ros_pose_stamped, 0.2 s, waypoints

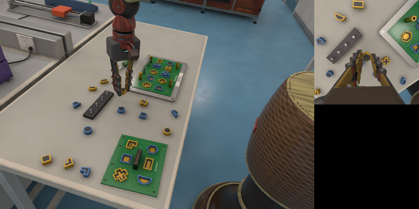R 665 138 73, 1 1 -100, -56 -83 -1, 23. Camera 335 660 531, 27 -71 -65, -90 -43 11
pose: {position: {x: 0.6648, y: 0.1384, z: 0.0730}, orientation: {x: -0.956, y: 0.294, z: -0.003, w: 0.004}}
gripper: {position: 0.0232}

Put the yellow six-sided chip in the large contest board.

pose: {position: {x: 0.6378, y: 0.0269, z: 0.0609}, orientation: {x: -0.984, y: 0.177, z: 0.001, w: -0.001}}
gripper: {position: 0.0129}
